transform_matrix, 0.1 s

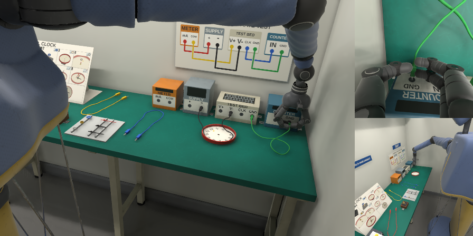R 691 -902 42, 7 -1 -100, 4 100 -1, 4, tips 0 -15 159, 15 10 159, -15 13 160. Base. Camera -487 -603 660, 87 15 -47, 19 -98 4
matrix: -0.997 0.042 0.067 0.691 0.041 0.999 -0.009 -0.902 -0.067 -0.006 -0.998 0.042; gripper: 0.004; thumb: 0.000 -0.015 0.159; index: 0.015 0.010 0.159; middle: -0.015 0.013 0.160
base: 0.000 0.000 0.000

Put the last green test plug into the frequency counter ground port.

matrix: -0.997 0.042 0.069 0.697 0.041 0.999 -0.012 -0.902 -0.069 -0.009 -0.998 0.041; gripper: 0.000; thumb: 0.000 0.005 0.144; index: 0.015 -0.004 0.151; middle: -0.015 -0.005 0.149
